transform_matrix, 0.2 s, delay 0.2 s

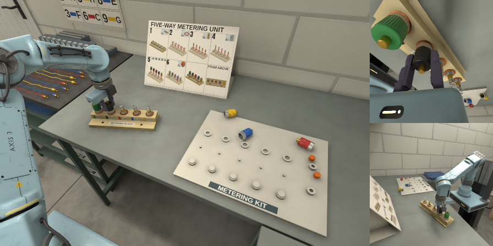R 579 261 76, 0 0 -100, 99 -13 0, 28. Base. Camera 118 -313 599, 63 33 -70, 42 -91 -5
matrix: 0.126 0.992 0.003 0.579 0.992 -0.126 0.000 0.261 0.000 0.003 -1.000 0.076; gripper: 0.028
base: 0.000 0.000 0.000

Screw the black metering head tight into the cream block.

matrix: 0.856 0.517 0.003 0.572 0.517 -0.856 0.000 0.250 0.003 0.002 -1.000 0.076; gripper: 0.020
